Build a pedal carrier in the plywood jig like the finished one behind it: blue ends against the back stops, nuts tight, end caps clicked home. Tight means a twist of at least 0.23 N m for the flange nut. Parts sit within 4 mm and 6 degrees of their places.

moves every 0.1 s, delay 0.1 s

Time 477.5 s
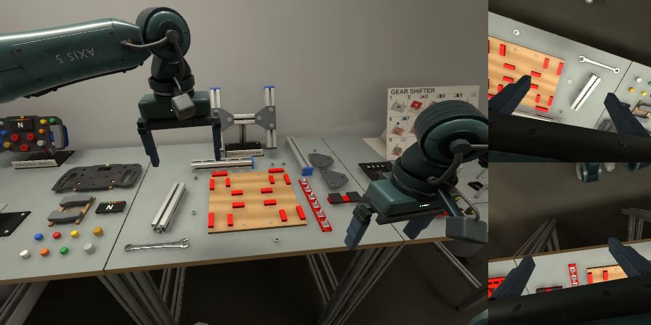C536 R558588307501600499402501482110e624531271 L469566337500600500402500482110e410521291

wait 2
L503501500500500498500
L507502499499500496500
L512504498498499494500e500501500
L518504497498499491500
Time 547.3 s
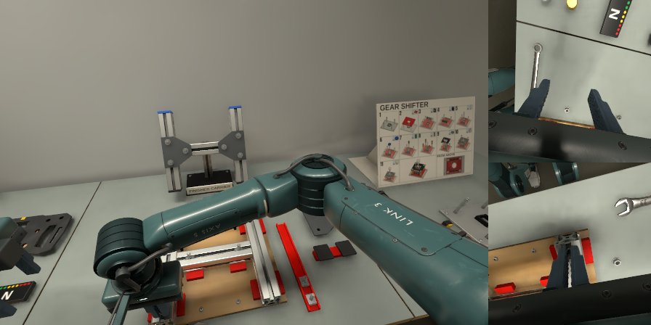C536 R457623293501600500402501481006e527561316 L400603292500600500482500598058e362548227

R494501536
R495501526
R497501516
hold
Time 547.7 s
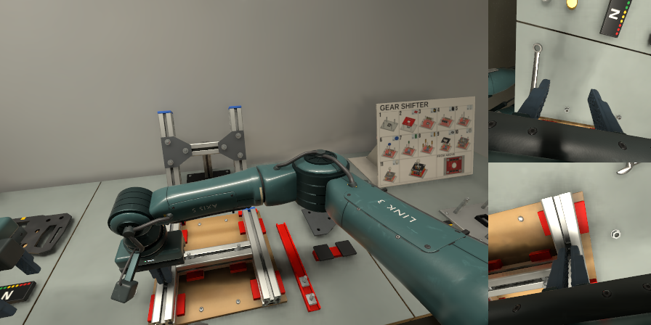C536 R454623307501600500402501481006e528560317 L400603292500600500482500598058e362548226

R500501502
hold
hold
R500501500500500500516
hold
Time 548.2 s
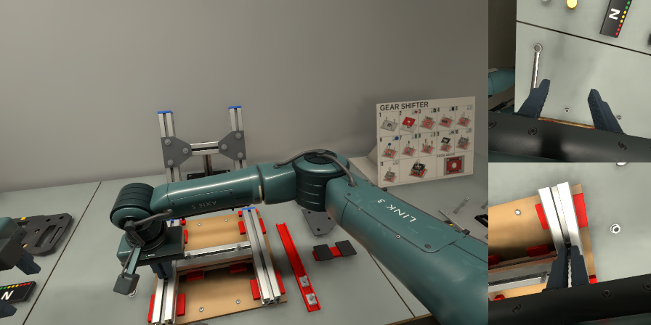C536 R454623309501600500402501481006e528560317 L400603292500600500482500598058e362548227

hold
hold
R500495499
R499487499
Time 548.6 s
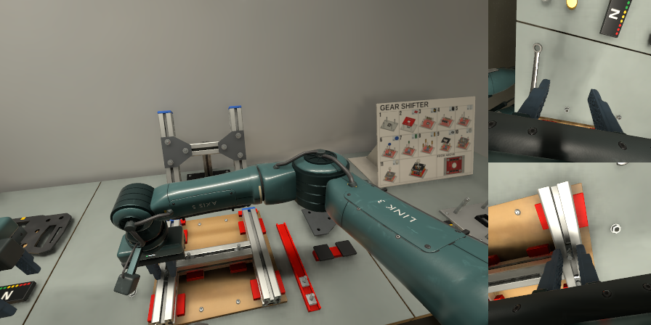C536 R454624309501600500402501481022e528560317 L400603292500600500482500598058e362548226

R504480500500500500504
R514476500
R531481501
R549492501e547499510
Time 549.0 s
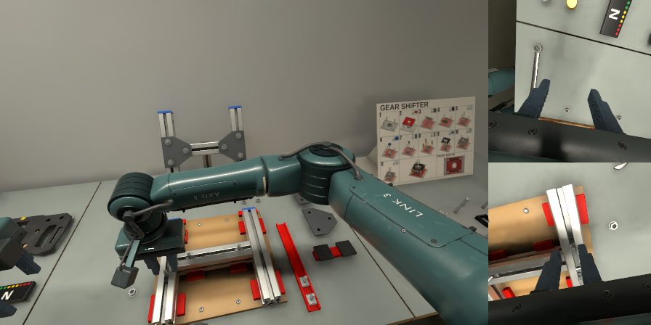C536 R455618309501600500402501481026e530556318 L400603292500600500482500598058e362548226

R561502501
R565507501
R565509501
R565510500
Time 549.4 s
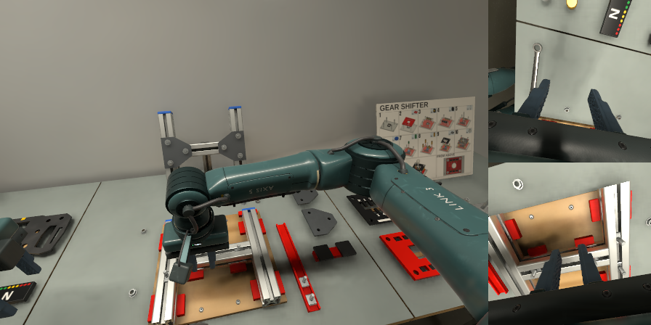C536 R479616309500600500402500481026e553557321 L400604292500600500482500598058e362548226

R565510500
R565510501
R565509501
R563509500
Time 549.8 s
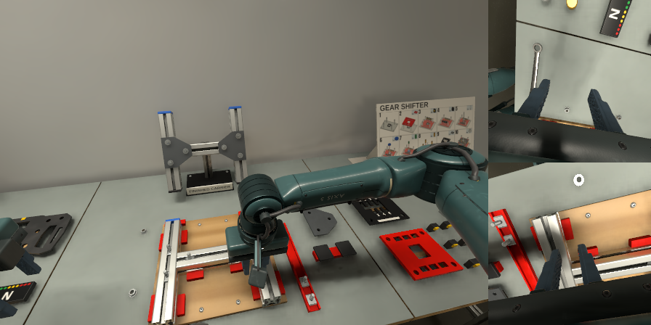C536 R506619309500600500402500481026e581557316 L400604292500600500482500598058e362548226

R556508500
R545507500
R529504501
hold
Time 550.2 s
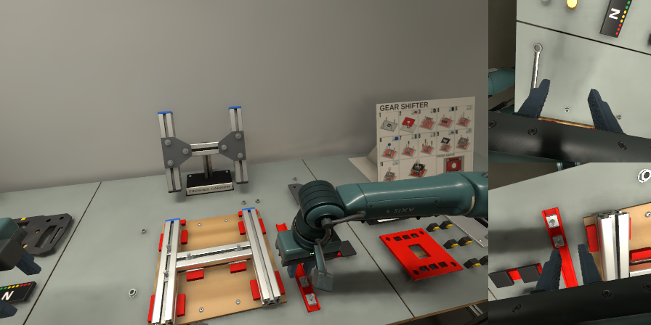C536 R529623309500600500402500481026e603555302 L400604292500600500482500598058e362548226

hold
R500500500
hold
R500500500
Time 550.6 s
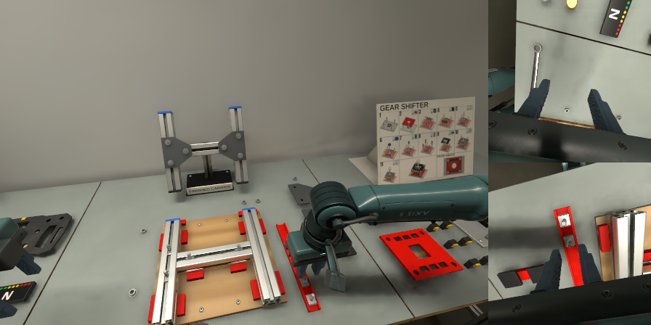C536 R533623309501600500402500481026e606555300 L400604292500600500482500598058e362548226

R500505500
R500514500
R500520500
R500520500
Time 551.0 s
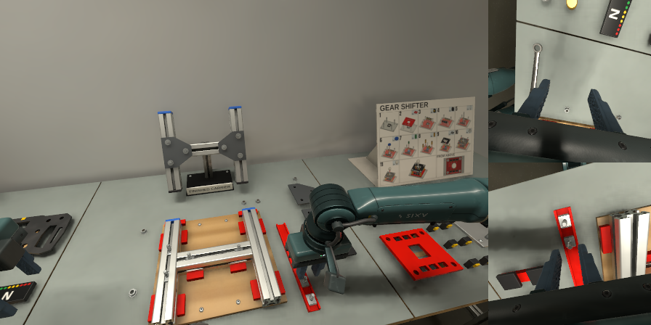C536 R533626309501600500402501481026e606556300 L400604292500600500482500598058e362548226

R500514500
R500508500
hold
hold
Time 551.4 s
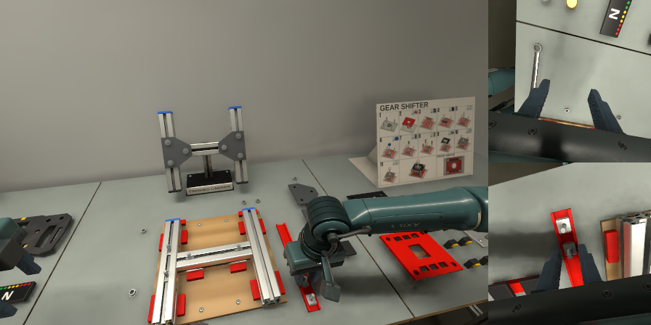C536 R533632309501600500402501481026e605559300 L400604292500600500482500598058e362548226

R500500500500500500474
hold
hold
hold
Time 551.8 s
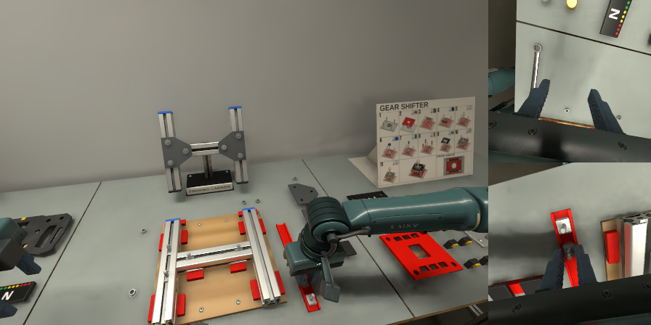C536 R533632309501600500402501481018e605559300 L400604292500600500482500598058e362548226

hold
hold
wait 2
R500492500
R500484499
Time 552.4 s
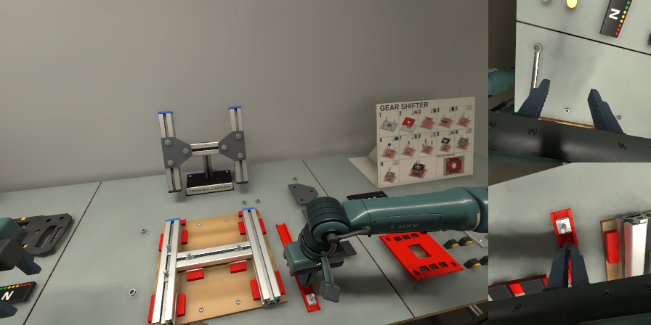C536 R533632309501600500402501481006e605559300 L400604292500600500482500598058e362548226

R499477496
R497476489
R490483474e493495507
R481493462e483502515
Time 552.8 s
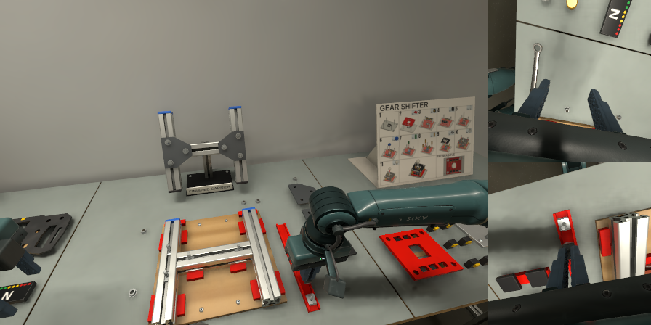C536 R532624307501600500402501481006e606556300 L400604292500600500482500598058e362548226

R468501466
R459504477
R462504489
R472503496
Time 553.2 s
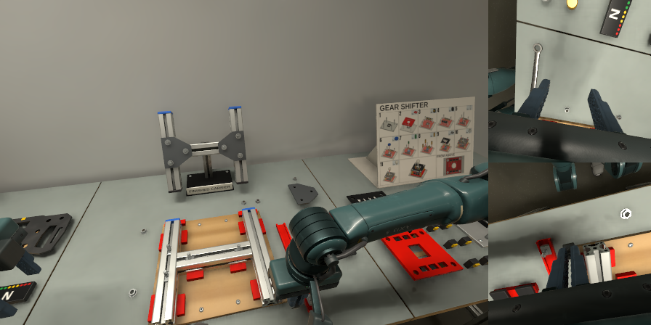C536 R523622295501600500402501481006e593559309 L400604292500600500482500598058e362548227

R485502499
hold
hold
hold
